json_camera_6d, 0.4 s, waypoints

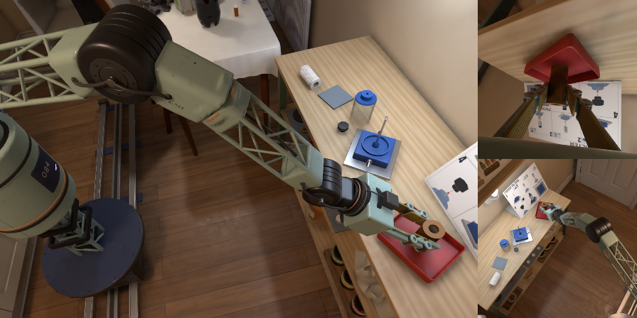R 482 191 793, 87 41 28, 20 -81 55, 48. Camera 887, -11 -58 -81
{"arm": {"position": [0.482, 0.191, 0.793], "rotation": [-0.451, 0.420, 0.787, 0.202, -0.811, 0.549], "gripper": 0.048}}

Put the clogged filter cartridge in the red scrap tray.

{"arm": {"position": [0.483, 0.198, 0.801], "rotation": [-0.446, 0.419, 0.791, 0.201, -0.814, 0.545], "gripper": 0.039}}
